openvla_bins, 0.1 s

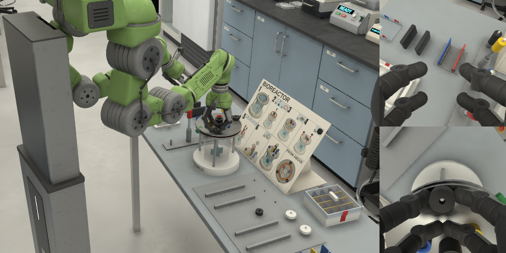R 101 3 1728, -3 87 49, -96 -17 25, 20, tips 18 -18 146, 18 18 146, -18 6 142, -18 -6 142. L -24 -179 1926, 40 42 81, 76 34 -55, 32, tips 18 24 147, 18 -24 147, -18 -25 147, -18 24 147. Base. Camera 1033, 3 -87 -49

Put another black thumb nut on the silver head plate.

130 129 126 126 166 149 11 128 128 128 128 128 128 128 128 128 128 128 128 128 128 128 128 128 128 65 128 128 128 128 128 128 128 128 128 128 128 128 128 128 128
